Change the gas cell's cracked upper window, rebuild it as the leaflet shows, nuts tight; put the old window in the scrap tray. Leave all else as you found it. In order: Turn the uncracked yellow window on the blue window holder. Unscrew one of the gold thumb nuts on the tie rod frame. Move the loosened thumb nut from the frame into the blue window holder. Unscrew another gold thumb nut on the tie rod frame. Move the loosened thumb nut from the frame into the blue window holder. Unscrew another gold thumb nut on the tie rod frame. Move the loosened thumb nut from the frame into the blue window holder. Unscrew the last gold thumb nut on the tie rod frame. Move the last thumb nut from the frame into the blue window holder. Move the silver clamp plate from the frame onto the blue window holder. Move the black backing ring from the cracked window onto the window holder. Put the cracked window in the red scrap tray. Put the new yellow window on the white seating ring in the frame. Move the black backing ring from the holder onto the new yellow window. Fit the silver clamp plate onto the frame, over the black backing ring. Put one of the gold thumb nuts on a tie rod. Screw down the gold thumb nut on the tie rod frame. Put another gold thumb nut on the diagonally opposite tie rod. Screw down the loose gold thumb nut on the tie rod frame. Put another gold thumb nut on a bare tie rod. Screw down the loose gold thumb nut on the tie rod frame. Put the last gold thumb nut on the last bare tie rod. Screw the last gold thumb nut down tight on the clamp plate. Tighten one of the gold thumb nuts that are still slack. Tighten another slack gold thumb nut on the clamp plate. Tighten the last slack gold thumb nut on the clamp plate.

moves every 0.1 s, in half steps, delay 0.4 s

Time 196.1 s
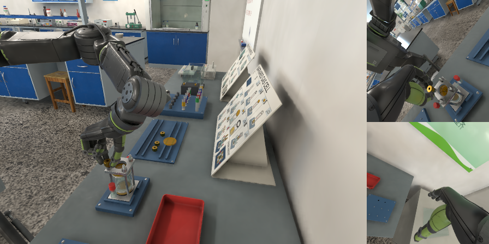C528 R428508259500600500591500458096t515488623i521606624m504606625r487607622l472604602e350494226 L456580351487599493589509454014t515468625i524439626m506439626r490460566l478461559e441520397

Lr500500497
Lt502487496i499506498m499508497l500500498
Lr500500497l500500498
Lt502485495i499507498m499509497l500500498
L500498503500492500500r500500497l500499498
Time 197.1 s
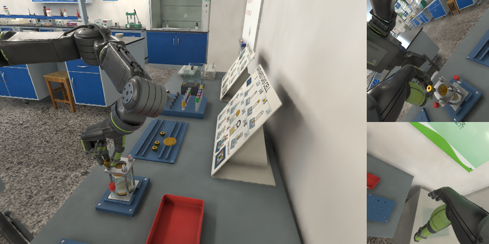C528 R428508259500600500591500458096t515488623i521606624m504606625r487607622l472604602e351494226 L456580351487599493591509459011t514466624i524440625m506440626r490460559l479460553e441521399

L496498505500388500500e459502612
L496498505500388500500
L497498503499390502500r500499499e445492598
L496498502497396500500
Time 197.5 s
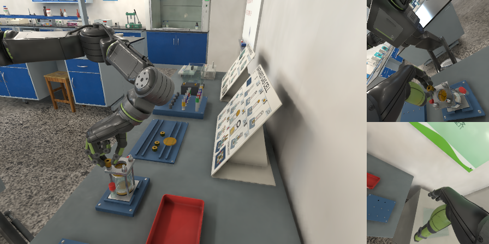C528 R428508259500600500591500458096t515488623i521606624m504606625r487607622l472604602e350493226 L456580351493599488599509513010t515465624i524440625m506440625r490459557l478459552e439521412

L496498502498404499500e451484566
L496498502498420499500
L497500500498434499500t501487496i498510497
L497500500500440500500
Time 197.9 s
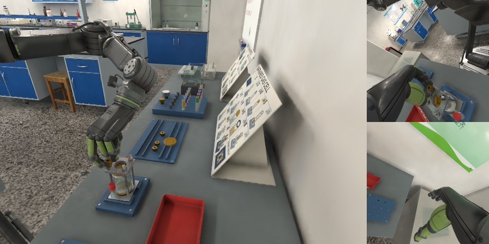C528 R428508259500600500591500458096t515488623i521606624m504606625r487607622l472604602e351494226 L456580352504599488549508587010t516465623i524439625m506441625r490458556l478458551e425521438

L497498500500442500500
L496498499500444500500
L496500499500444500500e501514498
L498500499500444500500
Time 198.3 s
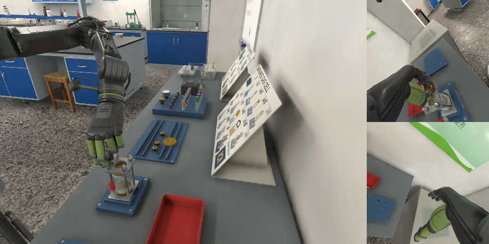C528 R428508259500600500591500458096t515488623i521606624m504606625r487607622l472604602e351493226 L456580352510599492500508600010t516465623i524439625m506441625r490457556l478458551e420518445

L498498499500440500500t499489496i499507497m500506497
L498500499501430498500t499487496i499508497
L500500497501418498500t500486495i498509497m500507497
L500498497500408500500t500488496i498508498m500506497
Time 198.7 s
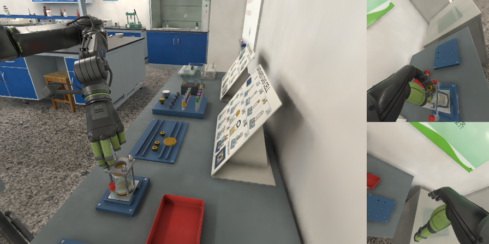C528 R428508259500600500591500458096t515488623i521606624m504606625r487607622l472604602e351494226 L456580352512599498454508588010t516465624i524439625m506442625r490457556l478458551e419519446

L501498498500398500500t501486495m500507497e563490393
L501500498501390498500
L501500498503388500500t501485495m500506497e552498370
L501500498502388501500e535478377
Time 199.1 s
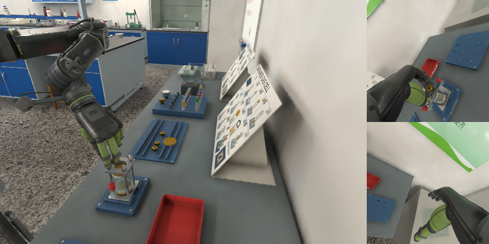C528 R428508259500600500591500458096t515488623i521606624m504606625r487607622l472604602e351494226 L456580351512599505414507550010t515466624i524440625m506441625r490457556l478458551e428519435

L500500500504388501500e521452381
L502500501504390501500e506438389
L503500503502388501500e496440404
L502498504502388501500e491456421
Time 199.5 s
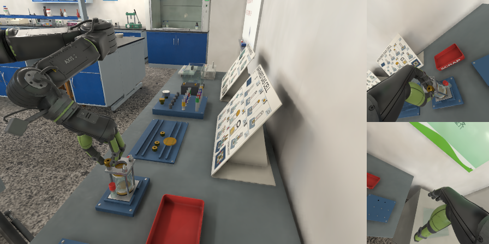C528 R428508259500600500591500458096t515488623i521606624m504606625r487607622l472604602e351493226 L456580351504599512404507472011t514467624i523441625m506442625r490457556l478458551e439517409

L503498505502388501500e493478441
L502498504500406500500e496494465
L500496503499438502500t504484495e497496482
L500494503499468502500
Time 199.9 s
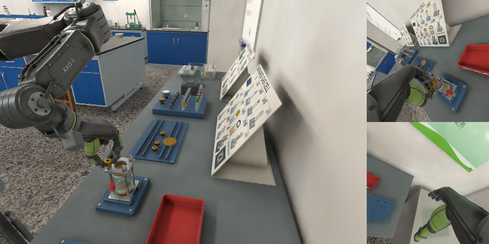C528 R428508258500600500591500458096t515488623i521606624m504606625r487607622l472604602e351493226 L456580351494599512456508410011t513467624i523441625m506441625r490457556l478458551e439505389

L500492503
L499492502
hold
Lt502486495m500505498
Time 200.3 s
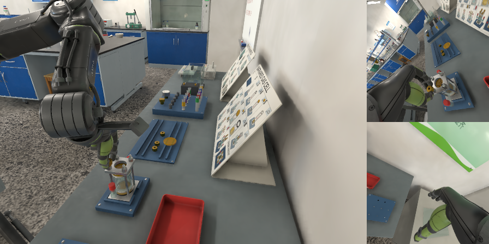C528 R428508259500600500591500458096t515488623i521606624m504606625r487607622l472604602e351493226 L456580351488599507513509401011t514467624i523441625m506441625r490457556l478458551e439504384

Lt501490497i499505498m500503499
hold
L499492502
L497482503500504500500m500504499
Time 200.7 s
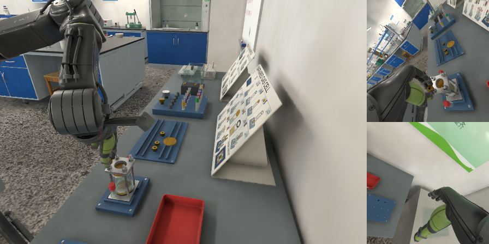C528 R428508259500600500591500458096t515488623i521606624m504606625r487607622l472604602e350493226 L456579351487599507515509402011t515466624i523440625m506441624r490457556l478458551e439503384

L504472514500522500500e492474512
L509466532498550499500e490462533
L520468557498578499500e488460566
L532478586500600500500t501489497i499507498m500505498e482464606
